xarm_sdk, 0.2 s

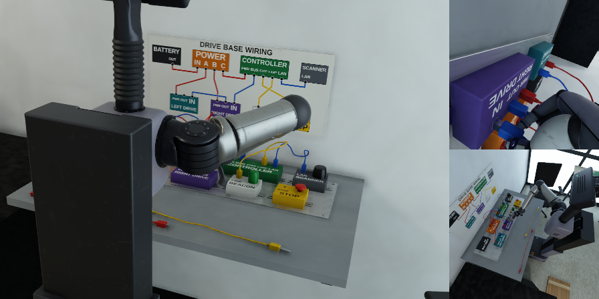R 531 -17 72, 84 2 -55, -5 100 -3, 3, tips 13 28 104, 13 50 105, 5 38 53, -9 36 47. Base. Camera -854 -519 735, 88 28 -38, 33 -94 5
arm.set_servo_cartesian([531.0, -16.9, 72.5, -176.4, 56.9, -174.1])
arm.set_gripper_position(32)
arm.move_thumb(12.5, 28.2, 104.0)
arm.move_index(13.1, 49.5, 105.5)
arm.move_middle(5.5, 38.0, 52.9)
arm.move_ring(-9.0, 36.0, 47.0)
base.move(0.0, 0.0, 0.0)

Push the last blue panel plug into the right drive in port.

arm.set_servo_cartesian([531.3, -18.8, 65.0, -176.4, 56.8, -174.1])
arm.set_gripper_position(0)
arm.move_thumb(16.6, 59.1, 88.0)
arm.move_index(20.1, 17.5, 86.5)
arm.move_middle(5.5, 38.0, 52.7)
arm.move_ring(-9.0, 36.0, 46.9)
base.move(0.0, 0.2, 0.0)
